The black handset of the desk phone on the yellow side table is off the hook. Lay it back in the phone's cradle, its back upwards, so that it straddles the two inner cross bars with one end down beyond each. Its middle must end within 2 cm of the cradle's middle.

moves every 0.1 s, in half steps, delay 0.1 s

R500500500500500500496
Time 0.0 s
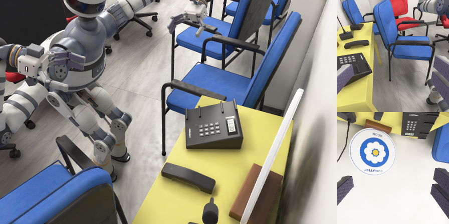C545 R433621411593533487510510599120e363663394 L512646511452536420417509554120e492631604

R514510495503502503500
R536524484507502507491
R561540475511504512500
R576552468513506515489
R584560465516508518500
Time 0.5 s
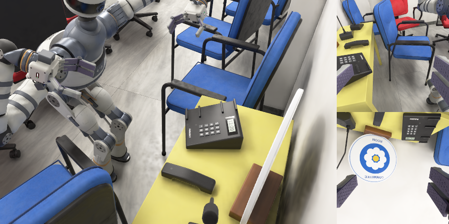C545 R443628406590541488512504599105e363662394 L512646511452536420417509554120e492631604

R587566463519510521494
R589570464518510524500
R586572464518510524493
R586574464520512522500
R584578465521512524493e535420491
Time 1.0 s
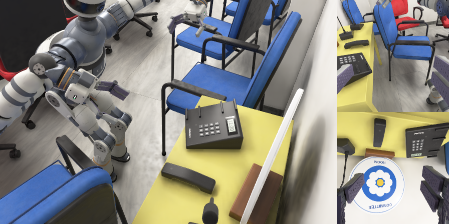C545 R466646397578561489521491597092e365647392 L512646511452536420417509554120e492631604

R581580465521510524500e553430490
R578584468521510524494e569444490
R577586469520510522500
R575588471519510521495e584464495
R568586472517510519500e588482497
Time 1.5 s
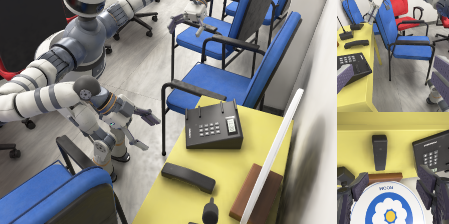C545 R485667389562578496532479592076e383632390 L512646511452536420417509554120e492631604

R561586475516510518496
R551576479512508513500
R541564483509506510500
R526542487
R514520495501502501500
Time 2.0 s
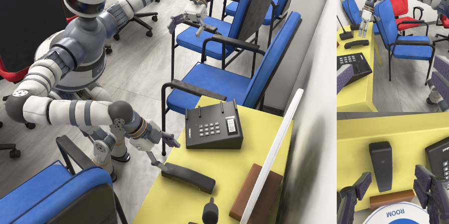C545 R497684384552585502540474588072e400632390 L513646511452536420417509554120e492631604

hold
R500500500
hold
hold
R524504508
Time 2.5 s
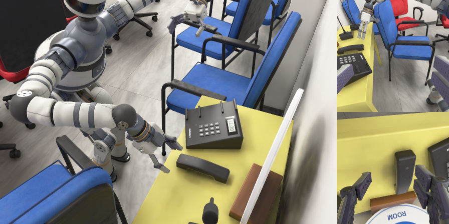C545 R498685384552585501540474588072e401632390 L512646511452536420417509554120e492631604

R547510517
R564526512
R564538500
R553546490
R542544490499500499488
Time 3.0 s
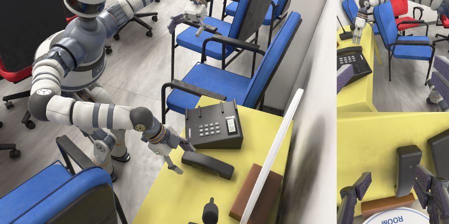C545 R511692385552586502540474588072e415634393 L512646511452536420417509554120e492631604

R530536492
R522530491
R516530488497502500460
R506528492497500503460
R498530491494500505460
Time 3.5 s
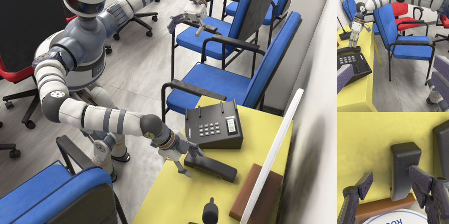C545 R516693386555584504538470587058e419637395 L512646512452536420417510554120e492631604

hold
hold
hold
hold
R500544482491504508500
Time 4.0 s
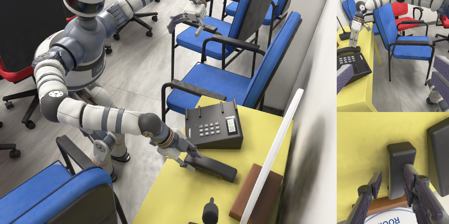C545 R516692386555583506537469588035e419637394 L512646512452536420417510554120e492632604

hold
hold
hold
R500546482491504508505
hold
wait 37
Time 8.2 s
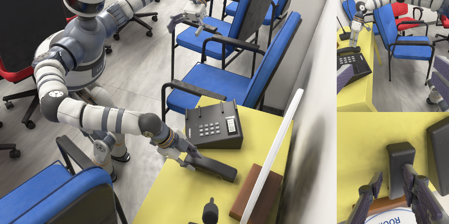C545 R516692386555583506538469587035e419637394 L512645512452536420417510554120e492631604

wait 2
R499514487490502506507
R499486490490502506522
R499466501
R501452523494500502540
R501464534497502503540
R502486533
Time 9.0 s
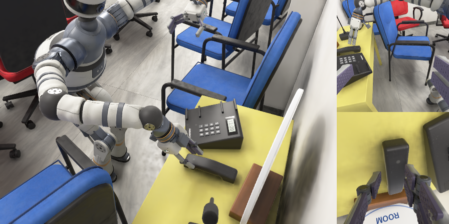C545 R516685388553585502540474588063e419632396 L512645512452536420417510554120e492631604

R501502526
R500506521500502500500
R501506513
hold
hold
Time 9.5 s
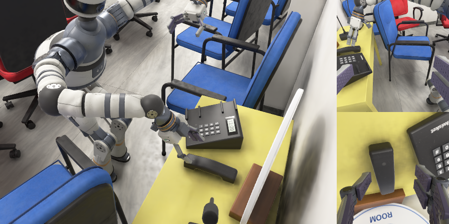C545 R516685393552585500541474587072e419631396 L512646511452536420417510554120e492631604

hold
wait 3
R499504499
hold
R500502500
hold
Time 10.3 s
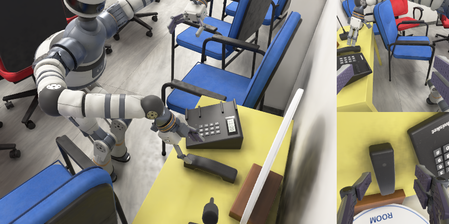C545 R516685393552585501541474587072e419631396 L512646511452536420417509554120e492631604

hold
R518520487500498500500
R536538474500496500500
R543552470500496500500
R541550477500496500488
R532542485
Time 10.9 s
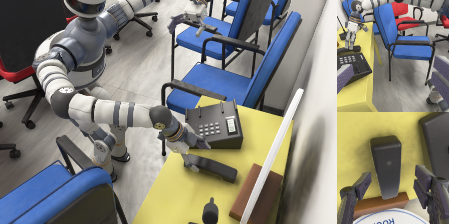C545 R523694388552586503539474588072e428638399 L512646511452536420417509554120e492631604

R525532492499500499500
R514518495
hold
hold
R500500500500500500470
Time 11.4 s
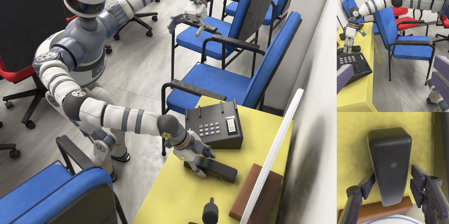C545 R527698387552585503539474588060e431641401 L512646511452536420417509554120e492631604

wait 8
R500500500
hold
hold
R500476503499498499500e497482500
R501452507499496496500e493472501
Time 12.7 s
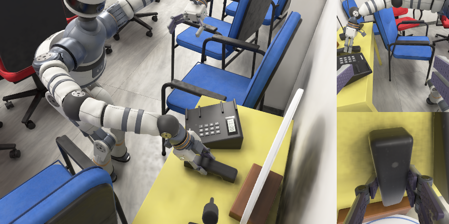C545 R527697387552585503538474589043e431640401 L513646511452536420417509554120e492631604

R502428520499494493500
R499424535499490493500
R501424558498486491500
R501434577498482489500
R502446592498482486500
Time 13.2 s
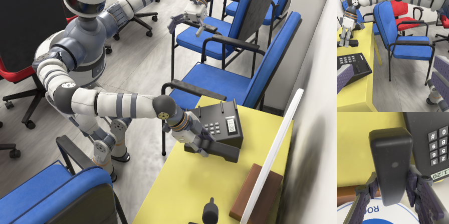C545 R527679398558581506528474592043e426631400 L512646511452536420417509554120e492631604

R501460601498480486500
R502474605499480487500
R503486609499480487500
R503498609499480487500
R504506606497482487500
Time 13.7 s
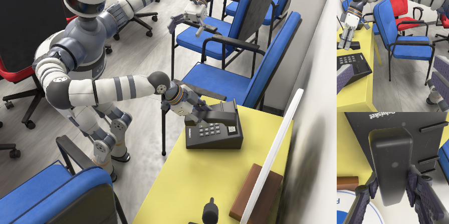C545 R528674424566574514510474596043e425628400 L512646511452536420417509554120e492631604

R506514597498484489500
R508520587499486490500
R507524568499488493500e521514508
R507522553500490494500e520524504
R504514529e511518501
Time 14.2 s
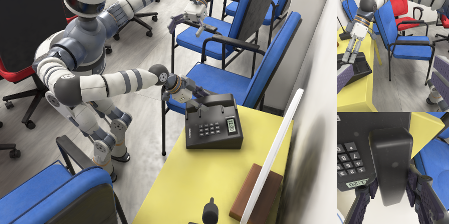C545 R530678443569570520497475597043e430629403 L512646511452536420417509554120e492631604

R502506511e506510500
hold
R500500500
hold
hold
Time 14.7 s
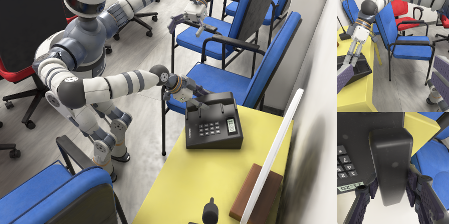C545 R530679445569569521496475597043e430630403 L512646511452536420417509554120e492632604

R499510496
R498520494500498500500
R499526496
R504522499
R506522500
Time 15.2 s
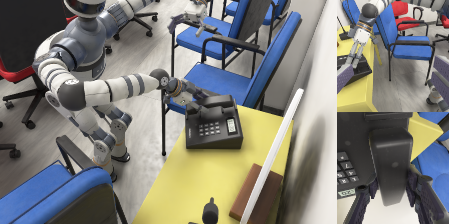C545 R530683444569569521495475597043e431633402 L512646511452536420417509554120e492632604

R506522500
R504520499
R504516499
R503510500
hold
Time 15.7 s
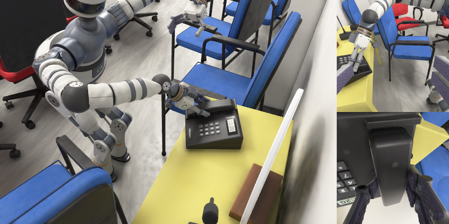C545 R531688444569569521495475597043e432635403 L512646511452536420417509554120e492632604

hold
R501502499500500500529
hold
hold
hold
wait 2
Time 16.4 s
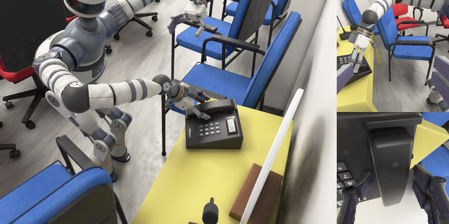C545 R531688444569569521495475597072e432635403 L512646511452536420417509554120e492632604

R497498500
R487484498
R476464497
R461448495
R451442496
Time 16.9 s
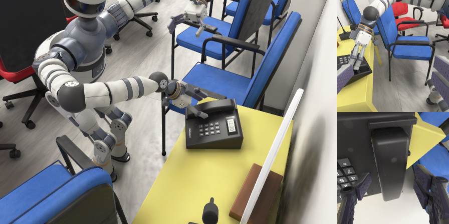C545 R527682443569569521495475597072e428632400 L512646511452536420417509554120e492632604

R439444495
R432448499
R433460503
R442472504
R464488502
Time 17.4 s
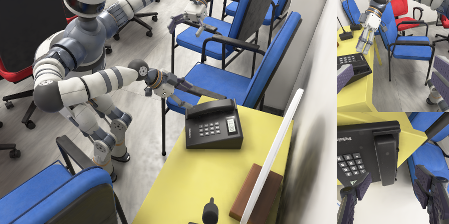C545 R511670443570568521495475597072e414627395 L512646511452536420417509554120e492632604

R484496500
hold
hold
hold
hold
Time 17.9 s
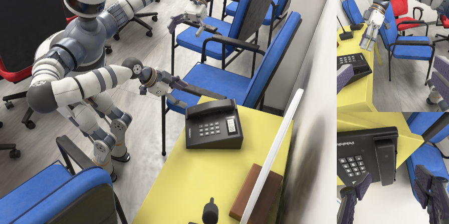C545 R509670443569569521495475597072e413627395 L512646511452536420417509554120e492632604

hold
hold
hold
hold
hold
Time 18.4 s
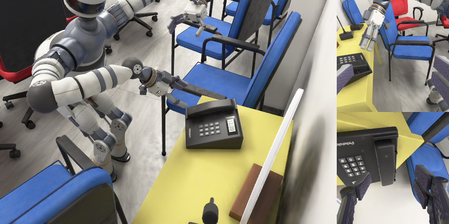C545 R509670443569569521495475597072e413627395 L512646511452536420417509554120e492632604

done
